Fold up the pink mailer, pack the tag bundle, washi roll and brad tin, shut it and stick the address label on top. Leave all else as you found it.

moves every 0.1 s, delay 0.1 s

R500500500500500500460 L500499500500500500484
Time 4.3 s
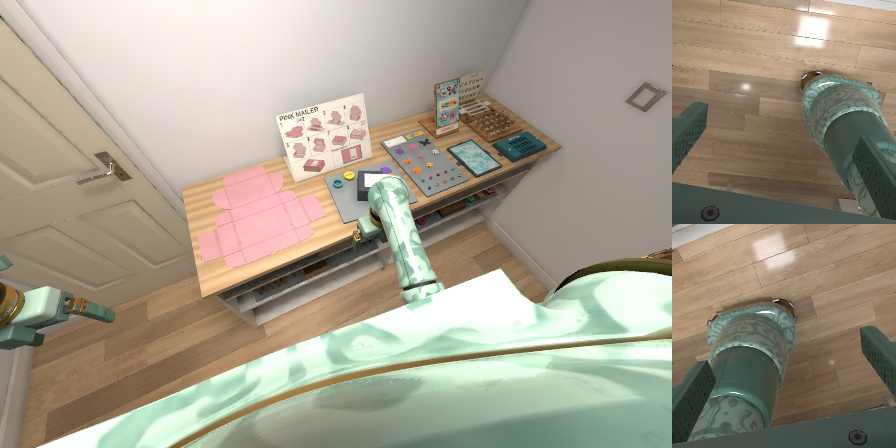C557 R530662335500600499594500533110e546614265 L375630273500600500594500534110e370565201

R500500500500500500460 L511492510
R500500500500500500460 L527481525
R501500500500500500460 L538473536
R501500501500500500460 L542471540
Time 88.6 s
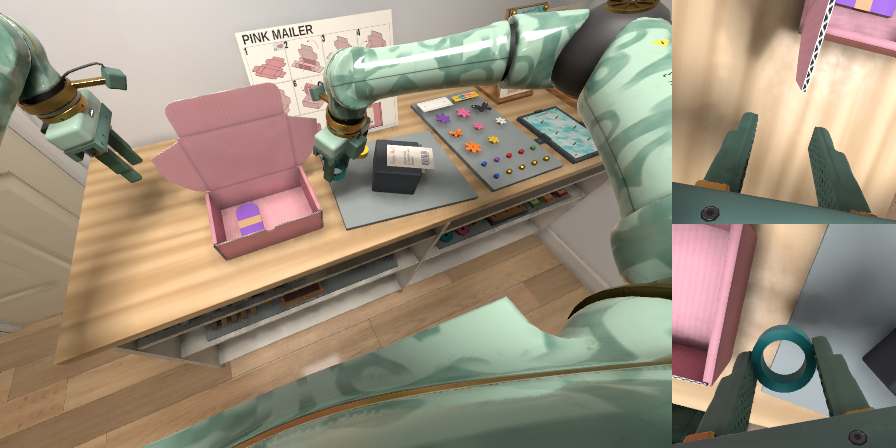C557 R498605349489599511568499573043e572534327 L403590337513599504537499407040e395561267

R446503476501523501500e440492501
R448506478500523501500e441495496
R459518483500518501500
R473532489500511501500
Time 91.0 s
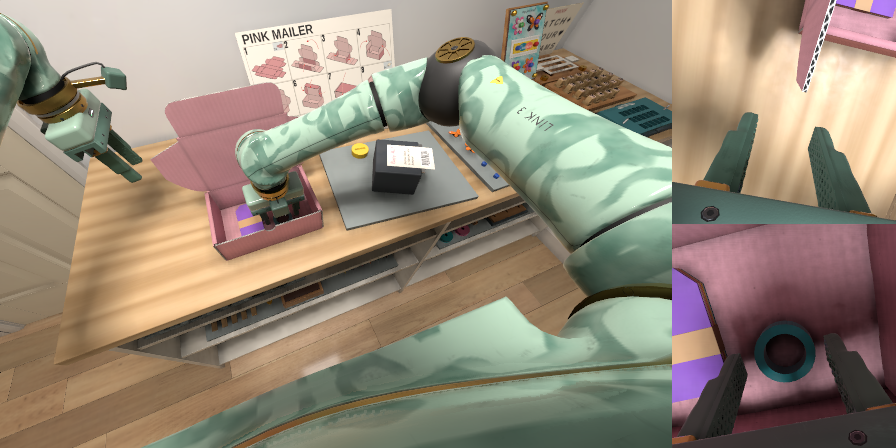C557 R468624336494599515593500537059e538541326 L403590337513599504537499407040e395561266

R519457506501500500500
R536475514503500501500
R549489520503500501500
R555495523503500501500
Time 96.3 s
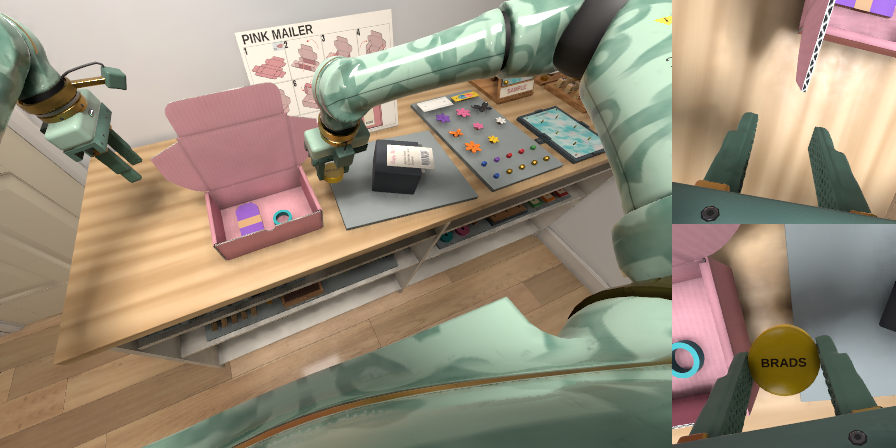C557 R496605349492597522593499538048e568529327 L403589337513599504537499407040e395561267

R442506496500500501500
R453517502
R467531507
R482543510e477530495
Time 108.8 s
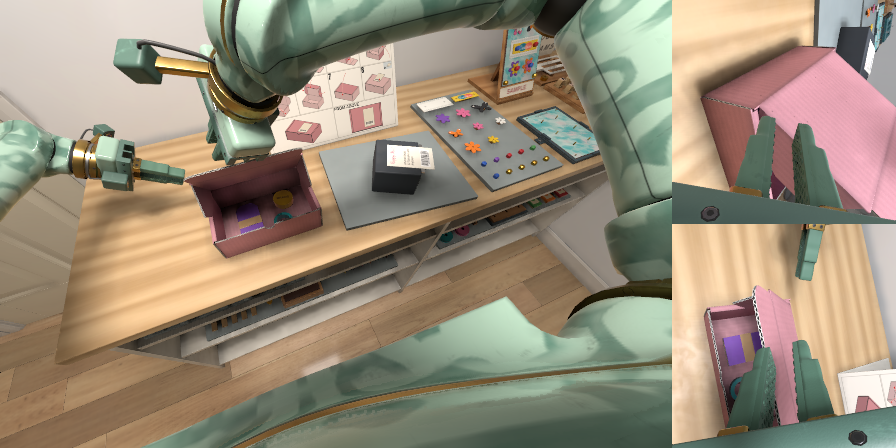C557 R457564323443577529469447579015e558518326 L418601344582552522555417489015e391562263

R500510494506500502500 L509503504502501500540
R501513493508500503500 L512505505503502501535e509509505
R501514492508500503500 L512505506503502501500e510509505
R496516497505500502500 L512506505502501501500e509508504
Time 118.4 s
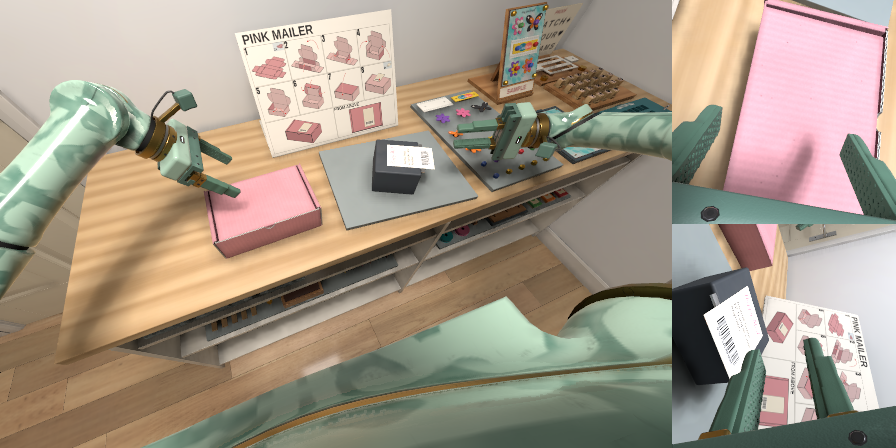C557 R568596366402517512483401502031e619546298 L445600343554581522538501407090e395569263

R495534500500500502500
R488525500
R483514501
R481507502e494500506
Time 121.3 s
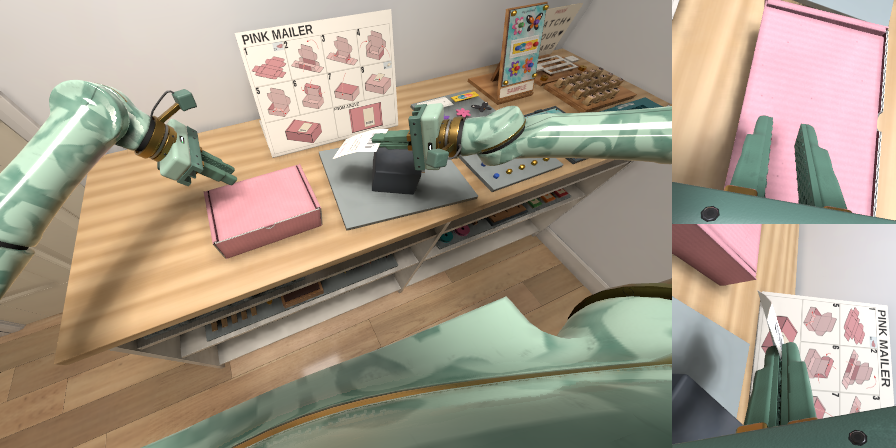C557 R519588356417536544468407516000e621541296 L445600343554581522538501407019e395569263

R460505482503515504500
R455505480504517505500
R454507479504518505500
R455509479504517506500
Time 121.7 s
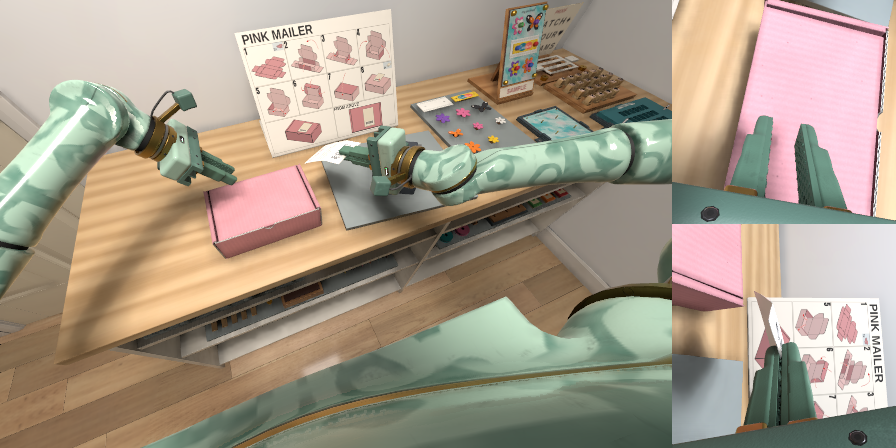C557 R502590349427529562477404518000e610552306 L445600343554581522538501407019e395569263

R457512479506517506500
R459515479508516506500
R459518479510516506500
R461519480510516505500
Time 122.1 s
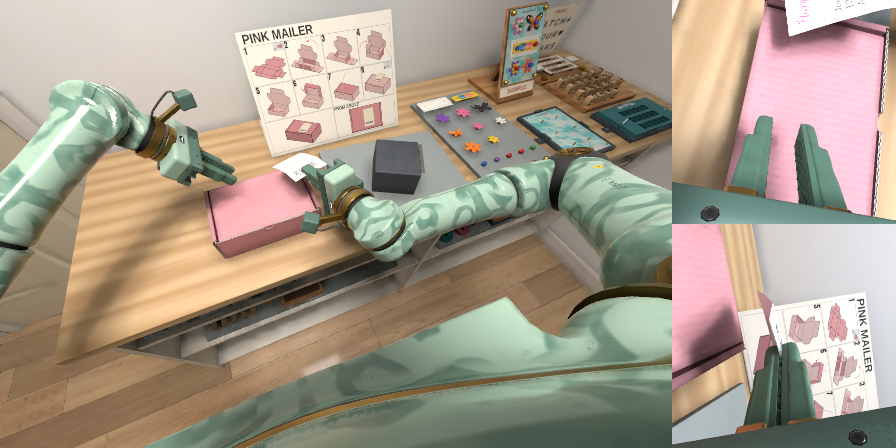C557 R484594340442517580490401514000e585575313 L445600343554581522538501407019e395569262

R464520480509516505500
R469521483508514505500e445536471
R480523489505508503500
R491521495
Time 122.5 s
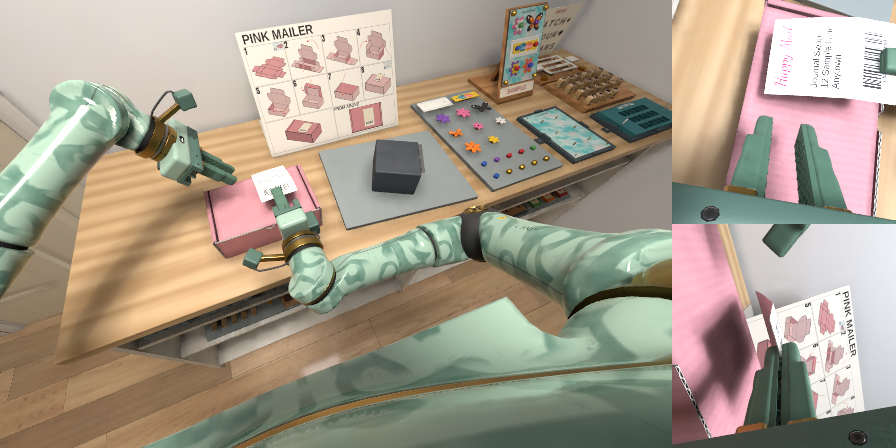C557 R469602333460502592500400502000e560596303 L445600343554581522538501407019e395569263

R498513498
hold
hold
hold
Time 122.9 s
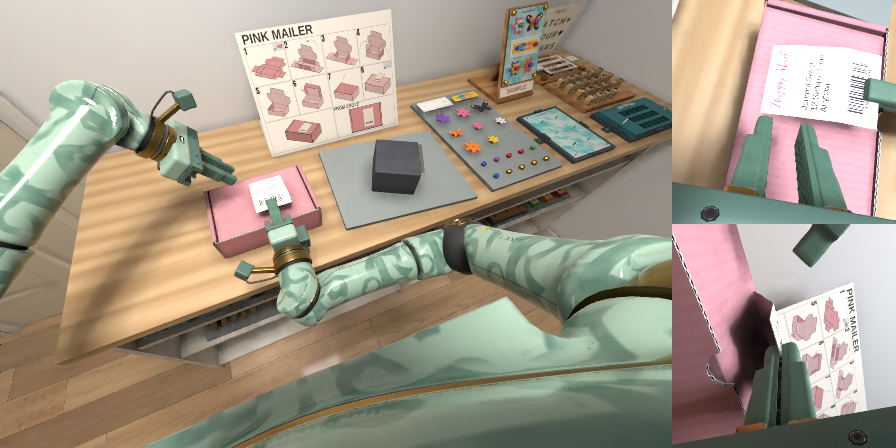C557 R466607332463500593501400500000e556598300 L445600343554581522538501407019e395569263

R500500500 L520508506
L538517511
L540523512
L529523509
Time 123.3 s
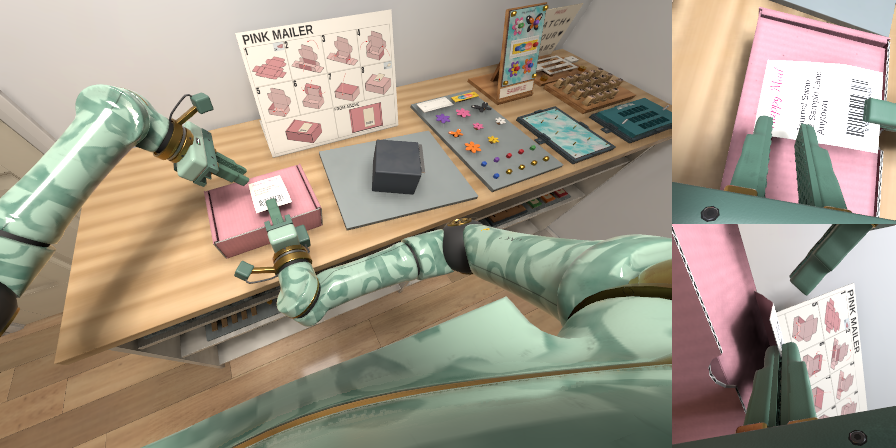C557 R466608332462500593500400500000e556598300 L452603345554581522537500407019e400570266

L515521505
L506516501
L502509500
hold
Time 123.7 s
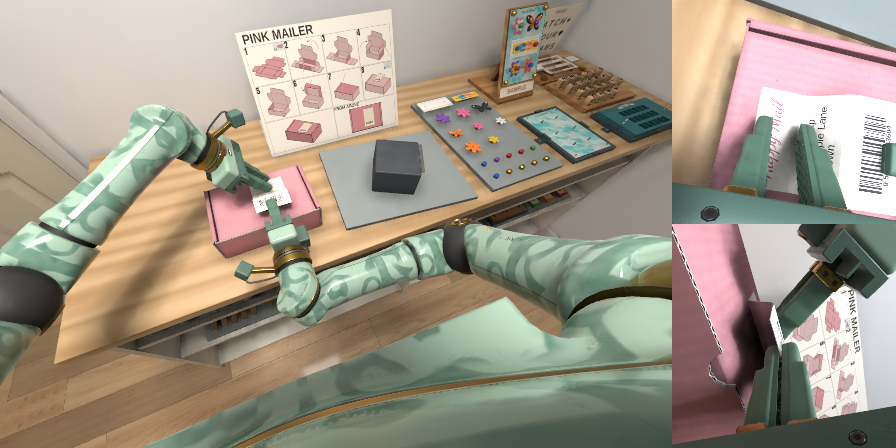C557 R466608332462500593500400500000e556598300 L460612348554581522538500407019e407574268

hold
hold
R500497499501500500512
R501496498
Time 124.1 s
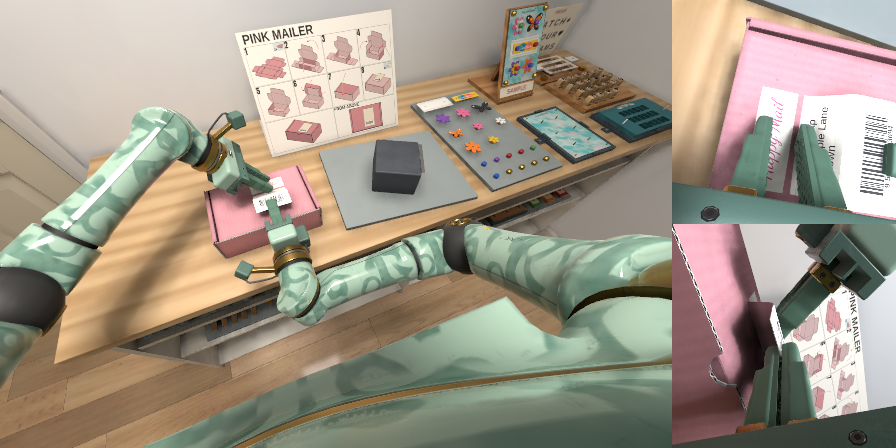C557 R466608332462500593500400500000e556598300 L460612348554581522538500407019e407574268

R501497497 L501503500501501500500
R502498495 L501503500501502501500
R507498486 L500503500501502501500
R513498479499499499500 L500502500501502501500
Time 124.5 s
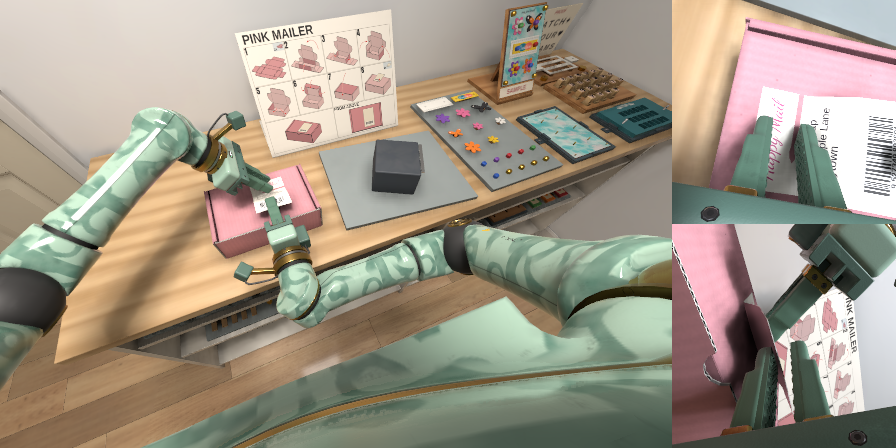C557 R467607331462500593500400500012e557598299 L460612348554581522536501407019e407575268

R518495486494494497500
R521492498490490494500e535481520 L501501500
R524489505489487492500 L501494498499498500500
R524488507488487492500 L502486494498497499500
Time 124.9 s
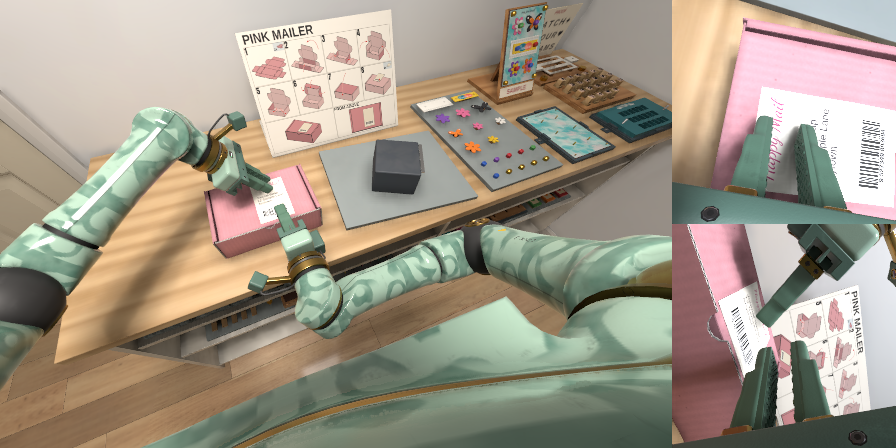C557 R474605325456509589495400507012e566596301 L460612348554581522535503406019e407575268

R524487506488487492500 L506486486
R523487507488487492500 L509492478
R519485515487488491500 L510499474
R514482523487490491500 L510503475
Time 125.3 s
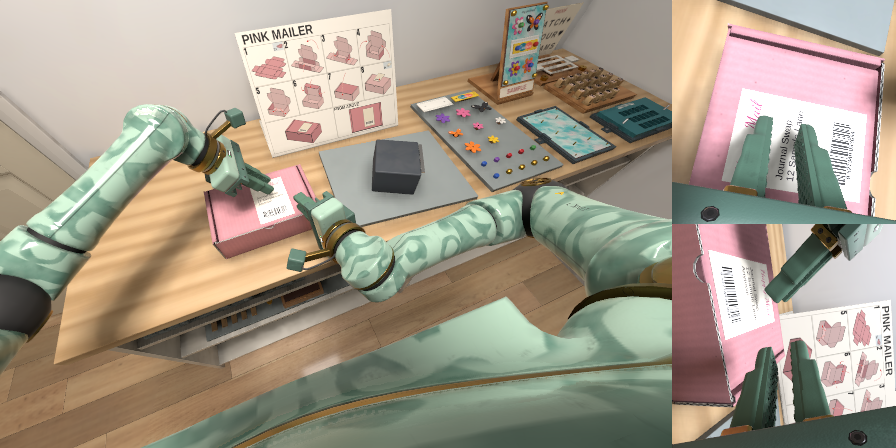C557 R484600328442529576481404522012e584581310 L462608342554581522537501407019e403574265

R514477526486495489500e520446517 L507508483
R519473525486499488500e514448513 L504510491
R524470518486501487500e514451508 L502512495
R526470511486502487500e513456504 L501512497
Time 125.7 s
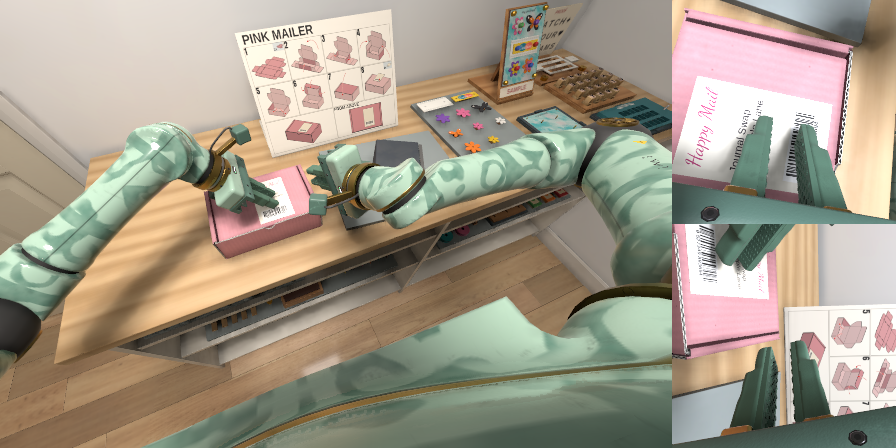C557 R491590338442552563465414538012e594559316 L465611335554581522537501407019e401578261

R517480504491501492500e507473501 L500507498501501500500
R506493502e502490500 L500505499501502501500
R501501501499500499500 L500505499500502501500
hold
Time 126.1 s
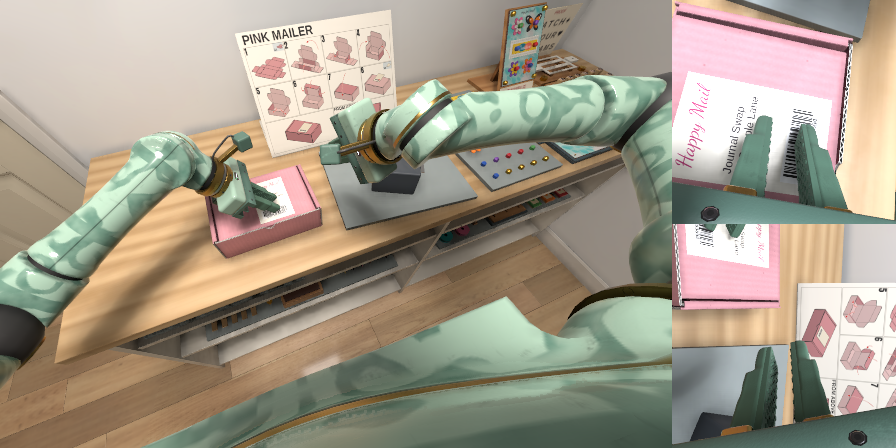C557 R498582341449566556456425549012e598547317 L466613335554581523536502407019e400579260

R500500500
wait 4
R499500500
hold
hold
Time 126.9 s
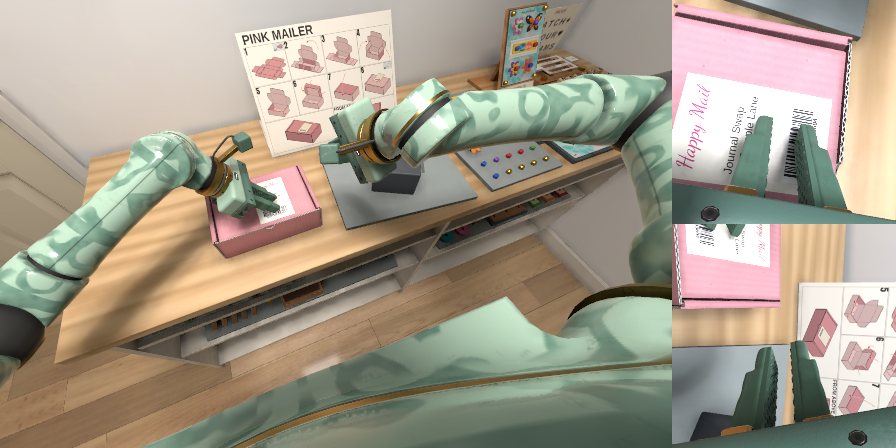C557 R498582341450566556456425549012e597547317 L466613335554581523535503406019e400579260

hold
R500500501500500500540 L500490499499501501540
R500500501500500500540 L497476497499501501540
R500499500500500500540 L486469491500500500536
R500499498500500500515 L473474482
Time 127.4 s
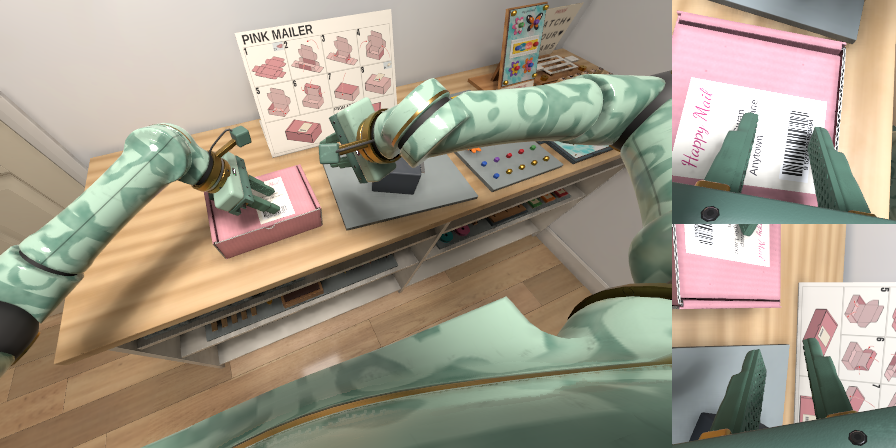C557 R498582341450566556456425549045e597547317 L465608334554581522535502406055e399576261

L462479475
L456483472
L454485471
L454485471
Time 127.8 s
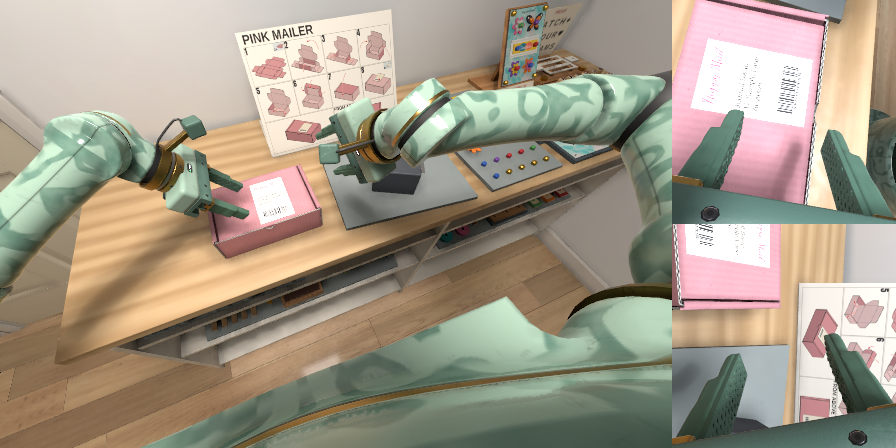C557 R498582341450566556456425549060e597547317 L451599325554581523535503406060e387571251

L454484470
L457485472
L473491482
L490497493
